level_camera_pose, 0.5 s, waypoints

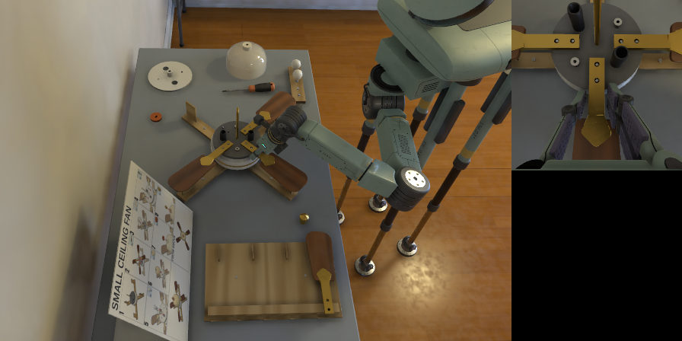R 69 1165 968, -32 90 29, 67 0 74, 34. Base. Camera 2042, 4 79 61, 100 -5 0
R517791492468590529567500574034 B500500500

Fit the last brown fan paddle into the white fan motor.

R517788492468591528566500575037
